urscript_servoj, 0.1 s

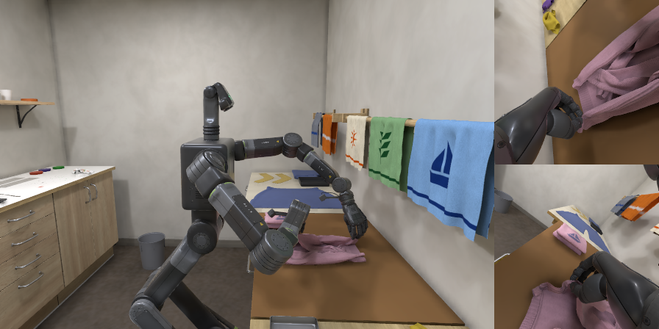R joints 47 32 -71 113 71 -46 -22, 325 55 869, 1 28 -96, 3 96 28, 0, tips 16 42 123, 22 57 126, 4 56 124, -13 53 121, -28 54 110. L joints 98 13 -133 65 -49 30 131, 588 73 859, 15 23 -96, -26 95 19, 0, tips 15 -44 122, 21 -57 125, 4 -55 124, -12 -53 122, -27 -56 109. Torso joints 322. Base. Camera 208 -1154 1390, -6 98 -18, 100 6 -1
servoj([0.8117, 0.5633, -1.2423, 1.9687, 1.2380, -0.8007, -0.3914]) # right
rq_move(255) # right
set_thumb([0.016, 0.042, 0.123]) # right
set_index([0.022, 0.057, 0.126]) # right
set_middle([0.004, 0.056, 0.124]) # right
set_ring([-0.013, 0.053, 0.121]) # right
set_little([-0.028, 0.054, 0.110]) # right
servoj([1.7145, 0.2341, -2.3284, 1.1341, -0.8515, 0.5198, 2.2788]) # left
rq_move(255) # left
set_thumb([0.015, -0.044, 0.122]) # left
set_index([0.021, -0.057, 0.125]) # left
set_middle([0.004, -0.055, 0.124]) # left
set_ring([-0.012, -0.053, 0.122]) # left
set_little([-0.027, -0.056, 0.109]) # left
set_torso([0.322])
set_base([0.000, 0.000, 0.0000])

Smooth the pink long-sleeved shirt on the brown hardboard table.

servoj([0.7506, 0.6322, -1.2230, 1.9626, 1.3555, -0.6980, -0.5564]) # right
set_thumb([0.017, 0.051, 0.119]) # right
set_index([0.021, 0.050, 0.123]) # right
set_middle([0.004, 0.055, 0.124]) # right
set_little([-0.028, 0.055, 0.110]) # right
servoj([1.7143, 0.1685, -2.3585, 1.1032, -0.9025, 0.5248, 2.3848]) # left
set_thumb([0.016, -0.050, 0.119]) # left
set_index([0.020, -0.052, 0.123]) # left
set_middle([0.004, -0.056, 0.124]) # left
set_torso([0.321])
set_base([0.000, 0.000, -0.0001])
